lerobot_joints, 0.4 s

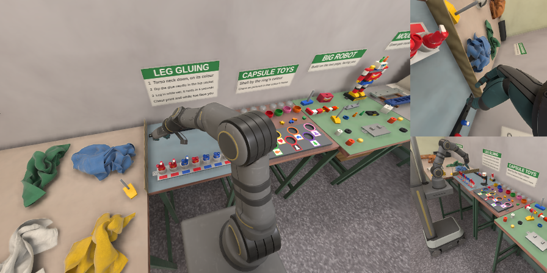R joints -3 20 15 105 51 29 -122, 521 209 906, 47 -2 -88, 5 100 0, 17, tips 13 19 105, 13 60 106, 5 36 62. Torso joints 472. Base. Head -15 48. Camera 16 139 1442, 65 -17 -74, -26 -97 0
{"j1.pos": -2.7, "j2.pos": 20.2, "j3.pos": 14.9, "j4.pos": 104.9, "j5.pos": 51.4, "j6.pos": 29.0, "j7.pos": -122.1, "grip.pos": 21, "thumb_x.pos": 13.2, "thumb_y.pos": 18.7, "thumb_z.pos": 104.7, "index_x.pos": 13.4, "index_y.pos": 60.1, "index_z.pos": 105.9, "middle_x.pos": 5.3, "middle_y.pos": 36.4, "middle_z.pos": 61.9, "t1.pos": 471.7, "forward.pos": 0.0, "left.pos": 0.0, "turn_left.pos": 0.0, "pan.pos": -15.1, "tilt.pos": 48.1}

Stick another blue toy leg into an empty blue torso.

{"j1.pos": -5.8, "j2.pos": 41.7, "j3.pos": 6.3, "j4.pos": 70.9, "j5.pos": 42.4, "j6.pos": 42.8, "j7.pos": -115.0, "grip.pos": 21, "thumb_x.pos": 13.3, "thumb_y.pos": 18.4, "thumb_z.pos": 104.7, "index_x.pos": 13.4, "index_y.pos": 60.0, "index_z.pos": 105.9, "middle_x.pos": 5.2, "middle_y.pos": 36.4, "middle_z.pos": 62.0, "t1.pos": 470.8, "forward.pos": 0.1, "left.pos": 0.1, "turn_left.pos": 0.0, "pan.pos": -15.1, "tilt.pos": 48.0}
